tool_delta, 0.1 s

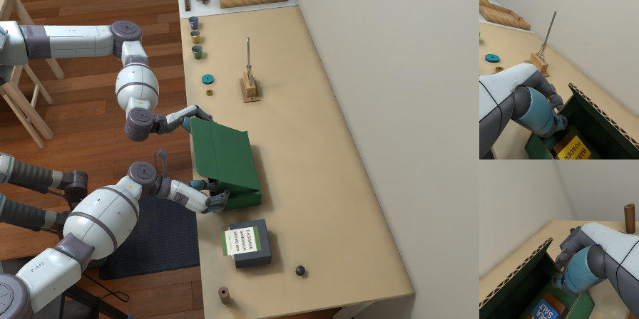R -84 963 513, 67 57 48, 58 0 -82, 1, tips 22 48 153, 30 72 155, 6 66 153. L -123 961 745, 78 57 -26, -32 0 -95, 4, tips 22 -45 153, 30 -73 156, 6 -66 154. Base. Camera 1079, -2 84 55, 100 3 0

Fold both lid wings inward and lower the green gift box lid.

R499498503501499499499t499508497i500488496m500500500 L500501502499499500502t500500499i500500500m500499500 B500500500
